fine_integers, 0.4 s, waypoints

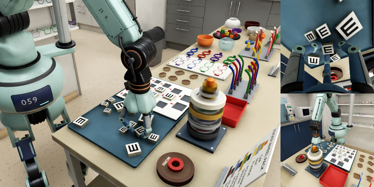R 470 234 27, -1 -1 -100, 63 77 -1, 34, tips 0 -26 146, 21 13 146, -21 12 146. Base. Camera 905 -59 485, -70 48 -52, 57 82 -2
46954,23426,2704,-10545,-29560,102,3386,0,-2596,14621,2144,1301,14606,-2069,1166,14592,0,0,0

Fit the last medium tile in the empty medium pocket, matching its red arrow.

46216,24407,5398,-9503,-29915,102,1893,0,-2103,14459,1460,874,14388,-1459,865,14378,-9,-21,0
